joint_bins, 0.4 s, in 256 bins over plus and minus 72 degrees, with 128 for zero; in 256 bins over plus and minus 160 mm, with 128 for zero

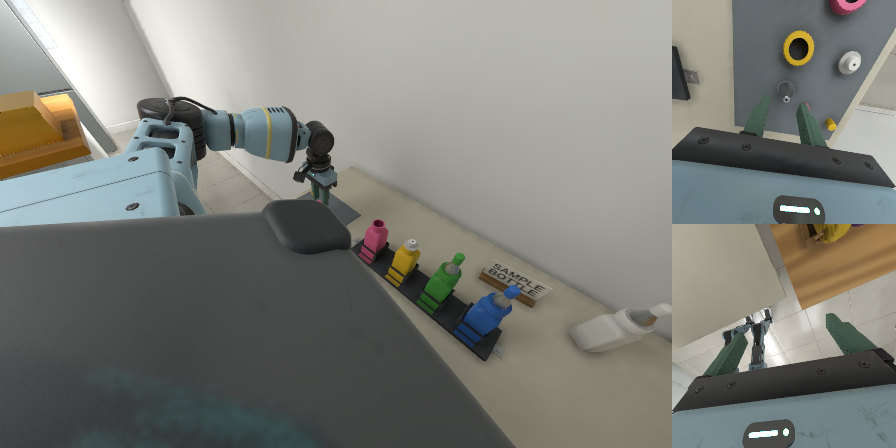R joints 122 80 -86 129 -80 100 -130, 352 -363 251, 0 -1 -100, 0 -100 1, 110. L joints 112 88 -106 94 89 -75 16, 386 579 81, -1 0 -100, -16 99 1, 38. Torso joints 447. Base. Head 58 47. Camera 132 68 561, 36 59 -73, 85 -52 0

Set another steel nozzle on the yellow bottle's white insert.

128 128 128 128 128 128 128 255 126 127 127 127 128 131 129 89 128 128 128 128 128 128
